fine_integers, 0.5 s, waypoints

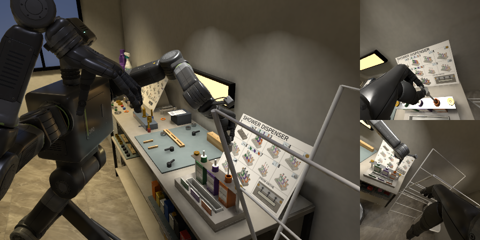R 322 -344 548, 0 0 -100, 89 45 0, 96, tips 15 -12 123, 21 106 124, 4 106 125, -13 107 122, -28 104 102. L 572 30 316, 21 -2 -98, -49 -87 -9, 0, tips 15 -36 124, 16 -54 126, 6 -45 63, -10 -43 56, -22 -42 51. Base. Camera 596 -845 736, -21 90 -37, 98 22 -2
32242,-34393,54789,-16494,-26719,-14,9600,1496,-1206,12306,2111,10566,12423,395,10633,12532,-1254,10669,12163,-2815,10436,10223,57213,2967,31638,-29810,7977,-3186,0,1521,-3622,12398,1621,-5384,12598,605,-4545,6287,-1003,-4344,5563,-2189,-4162,5087,0,0,0

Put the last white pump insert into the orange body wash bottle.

32253,-34417,54781,-16501,-26733,-18,9600,1492,-1200,12307,2112,10562,12425,393,10631,12533,-1256,10666,12164,-2816,10434,10224,57350,3084,23195,-29724,7958,-3165,0,1708,-4775,12017,1871,-4180,12093,604,-4499,6311,-1016,-4372,5549,-2148,-4162,5081,-9,-17,-3
